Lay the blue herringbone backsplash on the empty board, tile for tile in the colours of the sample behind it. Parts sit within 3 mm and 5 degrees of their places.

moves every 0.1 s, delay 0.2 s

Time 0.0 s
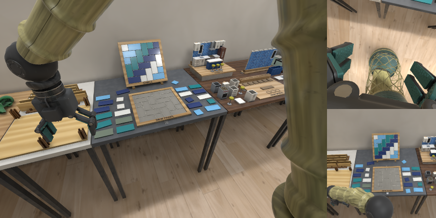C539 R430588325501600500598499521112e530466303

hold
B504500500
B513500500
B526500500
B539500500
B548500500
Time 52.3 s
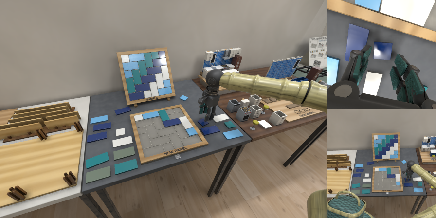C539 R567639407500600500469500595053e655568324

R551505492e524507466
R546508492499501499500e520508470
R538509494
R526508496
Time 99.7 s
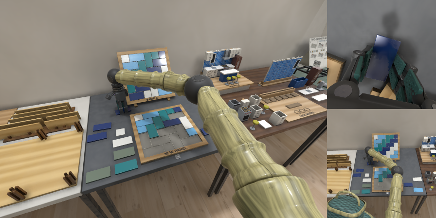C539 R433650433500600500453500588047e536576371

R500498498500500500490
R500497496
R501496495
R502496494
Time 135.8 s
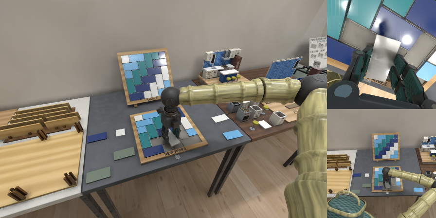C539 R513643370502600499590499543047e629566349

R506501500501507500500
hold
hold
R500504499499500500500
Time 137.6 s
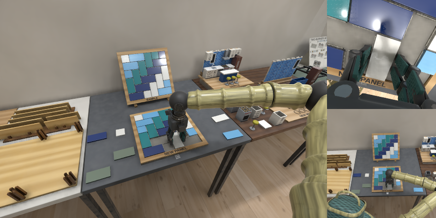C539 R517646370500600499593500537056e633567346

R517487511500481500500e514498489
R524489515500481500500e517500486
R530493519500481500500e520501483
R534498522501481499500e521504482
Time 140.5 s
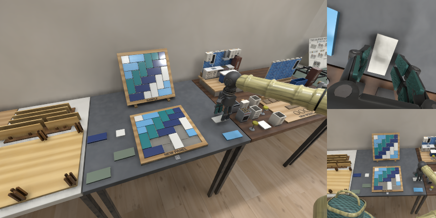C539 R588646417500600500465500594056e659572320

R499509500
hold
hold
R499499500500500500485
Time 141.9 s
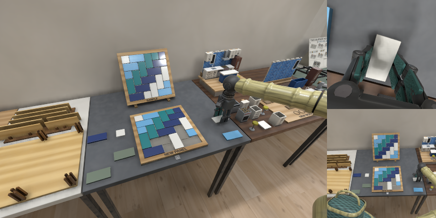C539 R588652417500600500465500594047e659573321

hold
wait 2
R499493499500502500500
R499487499500506500500
R495482498500512500500
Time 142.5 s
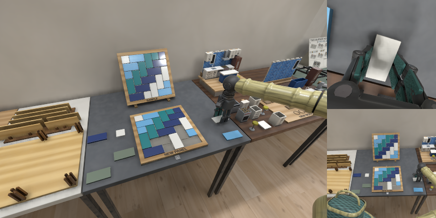C539 R588651416500600500466500594047e659573320

R490480496500516500500
R484482493500518500500e499496501
R478485490500519500500e497498504
R473491487500519499500e496497505
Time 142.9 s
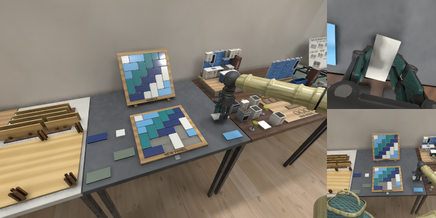C539 R584643415500600500487500599047e659571320

R468496485500520500500e493498509
R466499484500520500500e493500509
R466500484500519500500
R466500484500519501500
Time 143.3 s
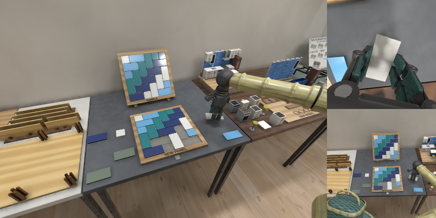C539 R572641409501600500517500599047e656570323

R467498486500519501500
R467499485499519500500
R466500484499520500500e490499512
R466499484500520500500e487500514
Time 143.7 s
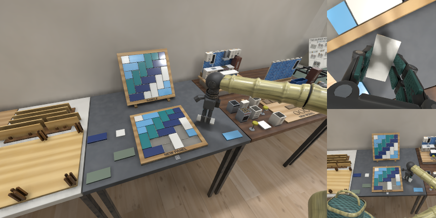C539 R558641402501600500544500590047e652568328

R467500484500519500500e488498513
R467499485500519501500e486498514
R467501485500519501500e486499514
R467502485500519500500e483498516
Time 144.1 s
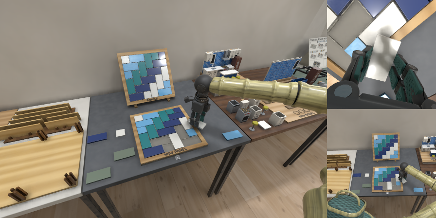C539 R543641395501600500569499573047e646568334

R468504485500520500500e484498515
R472505487500520500500e484499514
R476504489500519501500e486501512
R483504492500516501500
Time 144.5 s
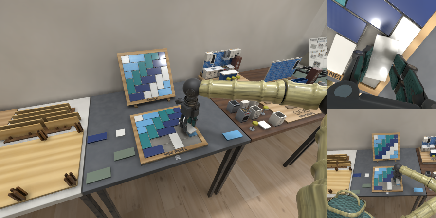C539 R530643389501600500587499550047e639567341

R489503495500512500500
R494502497499507500500
hold
hold
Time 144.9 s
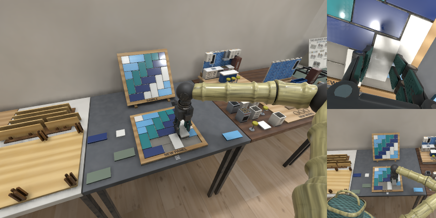C539 R525645386501600500595499533047e636567344

hold
R500502500
R500506500
R500506500499500500500
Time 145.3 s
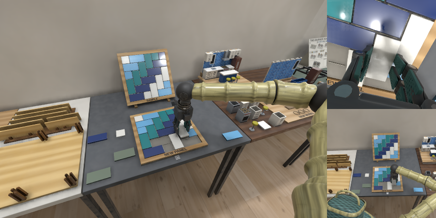C539 R525645386501600499595500532047e636568344

R500505500499500500510
R500502500500500500508
R499500499
hold
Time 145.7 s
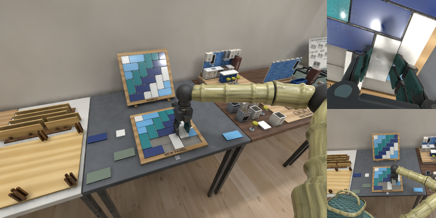C539 R525648386501600498595500532056e635568344

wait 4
R499500500
hold
hold
R500500500
hold
R500499500
R499495500500497500500
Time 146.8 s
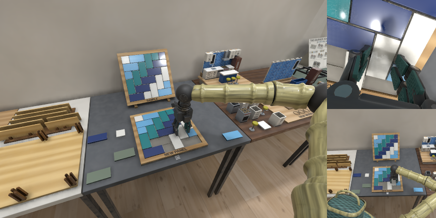C539 R525648387501600499595500532056e635568344

R498491500500494500500
R494488499500489499500e496498503
R488487499500484499500
R479487500500482500500
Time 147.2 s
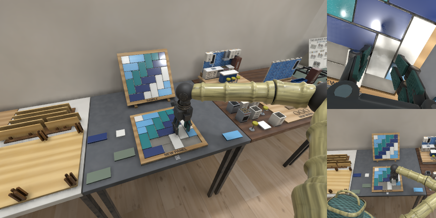C539 R524645387501600499591500541056e635567345

R471489500500481500500
R463494500500481500500e470497520
R458498500500482500500e466500522
R456500500500482500500e464501522
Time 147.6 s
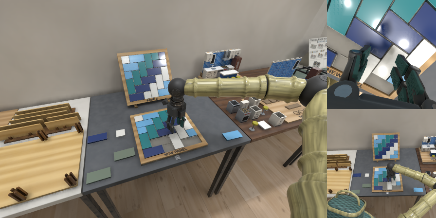C539 R512640387501600499576500565056e625564351

R456499500501482501500e463499520
R455500499501482501500e462499519
R456500499500482501500e460500518
R456500500500482500500e462499516
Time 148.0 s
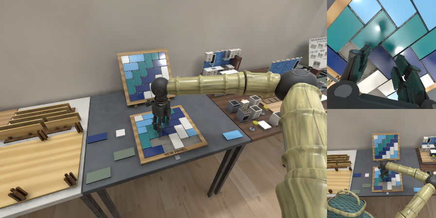C539 R493640386501600500556500583056e609564360

R456500500500482500500e461502515
R456499500501482501500e462501513
R456499500501482501500e459501512
R457501500500482500500e461501510
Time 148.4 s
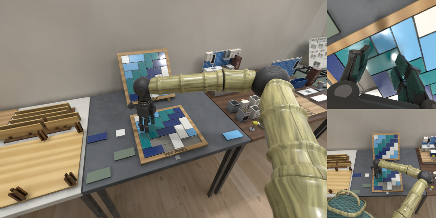C539 R474640386501600500531500595056e591564367

R456502500500482501500e460503509
R457505500500482501500e460506508
R458507500501482501500e460509507
R464510500501482500500e465509505
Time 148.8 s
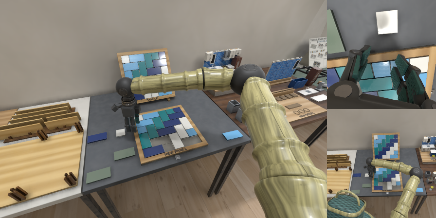C539 R455641386501600499503501600056e573566371

R470510500501483500500e470507503
R479509500500485501500e482505501
R487506499500488501500e488506501
R494502500501493501500e494504501
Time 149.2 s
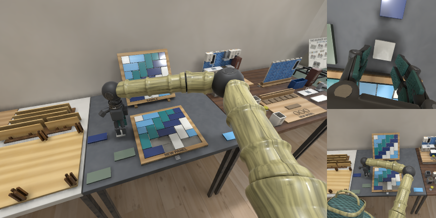C539 R442645386501600500478501598056e560568372

Re500500500
R500501499500500500500
hold
R500500500
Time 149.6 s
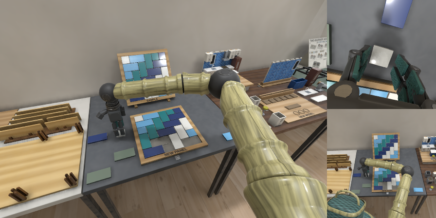C539 R440646386501600500472500596056e559570373

R500507499
R501514499
R501515500
R500510500
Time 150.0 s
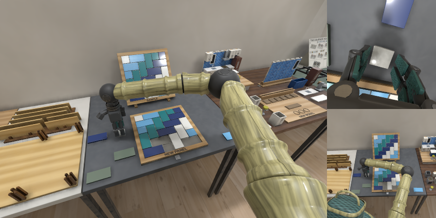C539 R440649386501600500472500596056e558571373

hold
hold
R500500500500500500485
hold
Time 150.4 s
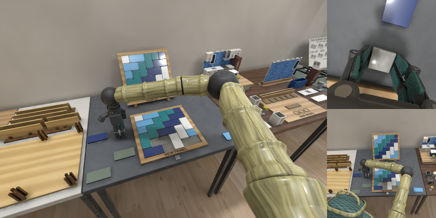C539 R440651386501600500472500596056e558572373

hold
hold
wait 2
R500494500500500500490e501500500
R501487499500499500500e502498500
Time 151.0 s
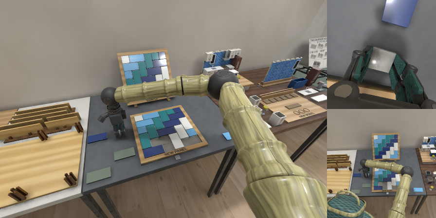C539 R440652386501600500472500596047e558572373

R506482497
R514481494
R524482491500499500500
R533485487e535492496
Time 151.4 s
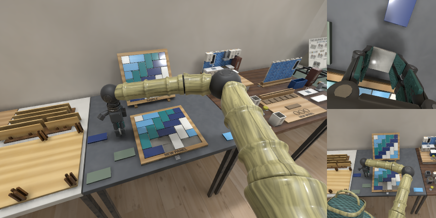C539 R443646385501600500471500596048e562569372

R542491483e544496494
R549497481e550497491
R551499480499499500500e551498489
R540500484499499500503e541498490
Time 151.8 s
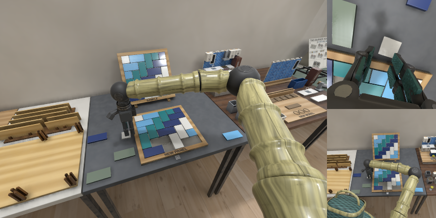C539 R460641378500600501470499596038e580565370

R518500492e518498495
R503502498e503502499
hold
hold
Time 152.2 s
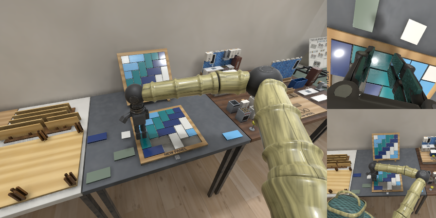C539 R471640374500600500470500595040e591565367

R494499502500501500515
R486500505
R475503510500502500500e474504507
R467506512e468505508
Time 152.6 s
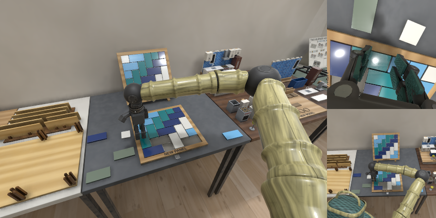C539 R468640375500600500470500596055e587565368

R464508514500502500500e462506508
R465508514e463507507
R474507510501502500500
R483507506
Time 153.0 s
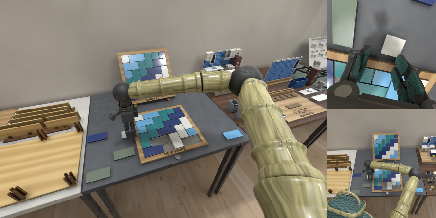C539 R454644381501600499473501596055e573568371

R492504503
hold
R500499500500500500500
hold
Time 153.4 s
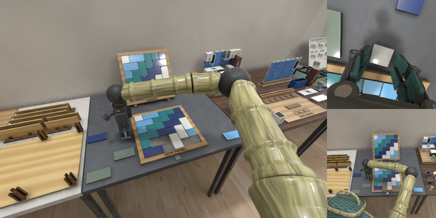C539 R449646383500600500474500597055e568569372

R500501499
R500508499
R499515498e497510501
R499514499
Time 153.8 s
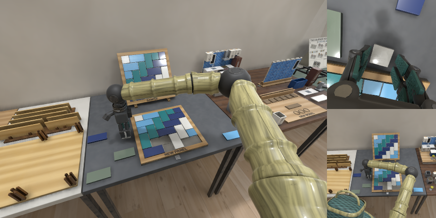C539 R449647382501600500474500597055e568569372

R499509500500500500500
R500504499
R500501499
hold
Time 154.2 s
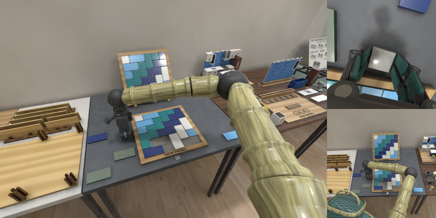C539 R449652382501600500474500597055e567572372

R500500500500500500485
hold
hold
hold
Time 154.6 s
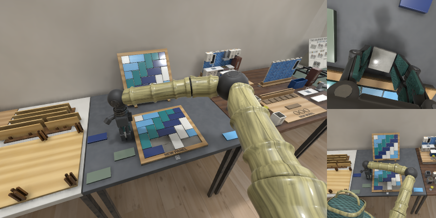C539 R449652382501600500474500597047e567572372

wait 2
R500493500500500500490
R500487499500499500500
R505482497
R512481495500499500500e512492498
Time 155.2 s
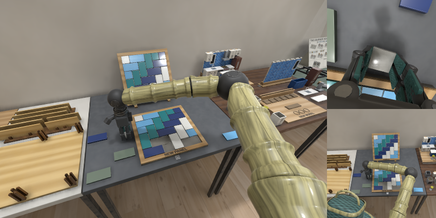C539 R449650382501600500474500597047e567570372

R521481493500499500500e524492496
R530486489e529494495
R537491486499499500500e536495493
R542497484e543495490
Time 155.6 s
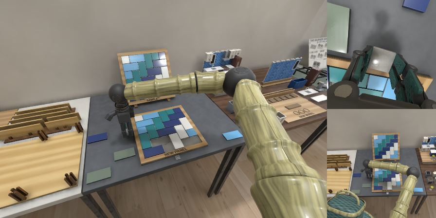C539 R456642380500600500473500596047e577566370

R545500482500499500500e544498488
R545500482500499499500e543500487
R545500483499499499500e544500485
R544502483499499499500e544500483
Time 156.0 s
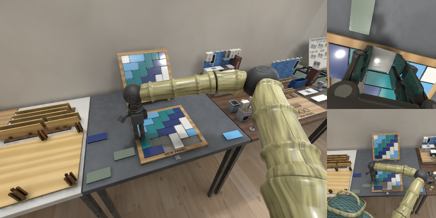C539 R474641373500600501471499596047e596565365

R544502483e544500481
R544504483499498500500e544503479
R539505485e539504480
R532506487500499499500e531503483
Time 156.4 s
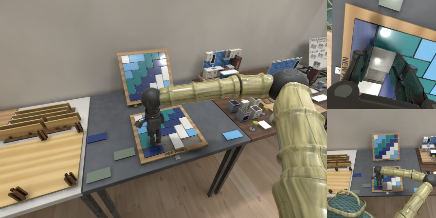C539 R493641365500600500470500595047e615565357

R522506491500499499500e520503488
R514504494e512502492
R507502497e506501496
Re502502499
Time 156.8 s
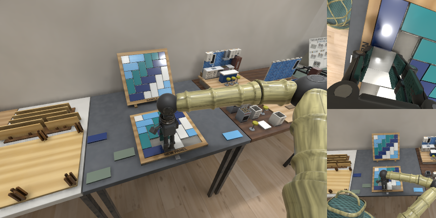C539 R506644361500600500468500595047e625567351

hold
hold
R499504500
R499508500
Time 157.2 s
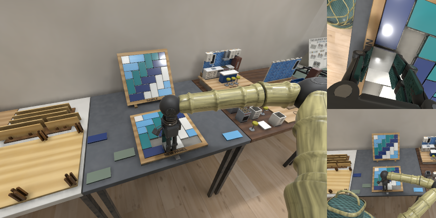C539 R507645360500600500468500595047e626568351

R499508500
R500506500500500500510
R500503500500500500509
hold
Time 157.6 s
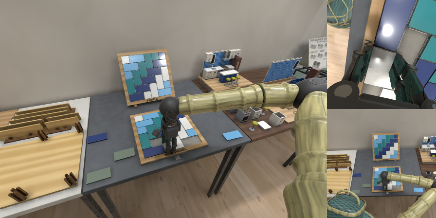C539 R507648360500600500468500595047e625569351

hold
hold
hold
hold
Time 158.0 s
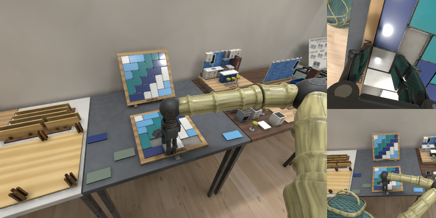C539 R507649361500600500468500595056e625569351

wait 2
R500496499
R499491500
R493488501
R484487502e487494508
R473487505e476495514
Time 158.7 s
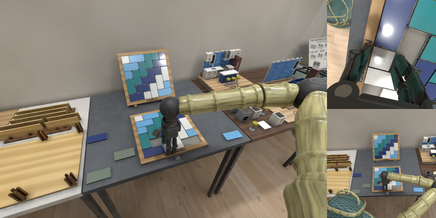C539 R507646361500600500468500595056e625567352

R463489507e466495519
R453493509e453497524
R447498509e448498524
R443500509e443499523
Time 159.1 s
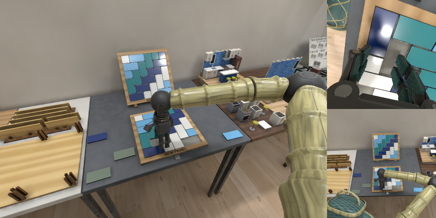C539 R494640363501600500468501595056e610565360

R443501509e443501520
R444500510e446499516
R445501510e446502513
R444499511e445503511
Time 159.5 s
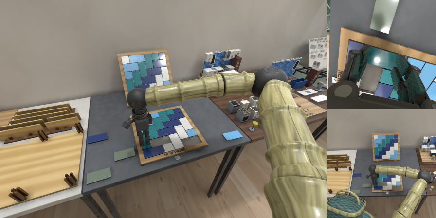C539 R470641367501600499468501595056e586565368

R444500510e447501508
R443500510e445504506
R444500510e446503503
R445503511e446505501
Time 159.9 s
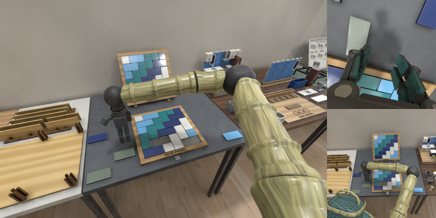C539 R446641371501600499468501595056e562566372

R447507510e448507498
R453509509e453509497
R462510507e462509496
R473508506e473507497
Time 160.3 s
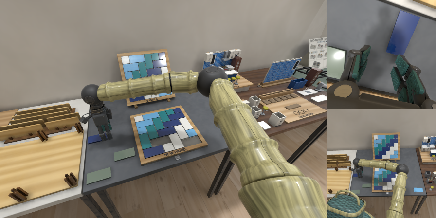C539 R422642375501600499468501595056e539568371

R483508504e483508498
R492504503
R498503500501500500500
hold
